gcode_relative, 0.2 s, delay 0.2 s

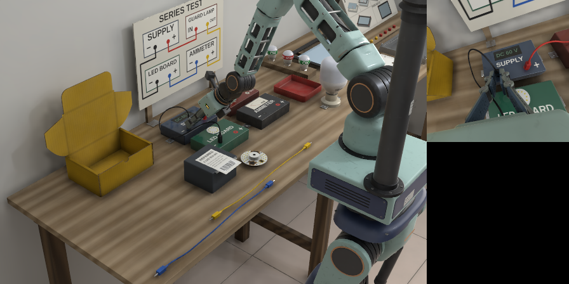R 655 -34 72, 67 2 -74, 1 -100 -2, 11. Base. Camera -503 1221 1090, 55 -64 -54, -76 -65 0

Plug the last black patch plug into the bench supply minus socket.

G91 G1 X0.3 Y0.0 Z-2.6 A0.0 B0.0 C0.0 S0.0
